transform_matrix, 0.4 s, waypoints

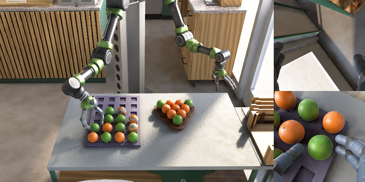R 543 -722 812, 63 -17 -75, -11 -98 13, 60, tips 0 -39 145, 12 38 147, -12 38 147. L 687 221 704, 57 0 -82, -82 0 -57, 126, tips 0 75 145, 12 -74 147, -12 -74 147. Camera 1500 -1181 1781, -64 50 -59, 62 79 -1
right matrix: 0.765 -0.109 0.634 0.543 0.002 -0.985 -0.173 -0.722 0.644 0.133 -0.753 0.812; gripper: 0.060; thumb: 0.000 -0.039 0.145; index: 0.012 0.038 0.147; middle: -0.012 0.038 0.147
left matrix: 0.000 -0.824 0.567 0.687 -1.000 0.002 0.003 0.221 -0.004 -0.567 -0.824 0.704; gripper: 0.126; thumb: 0.000 0.075 0.145; index: 0.012 -0.074 0.147; middle: -0.012 -0.074 0.147

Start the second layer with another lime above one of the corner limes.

right matrix: 0.766 -0.110 0.634 0.543 0.001 -0.985 -0.172 -0.724 0.643 0.132 -0.754 0.799; gripper: 0.061
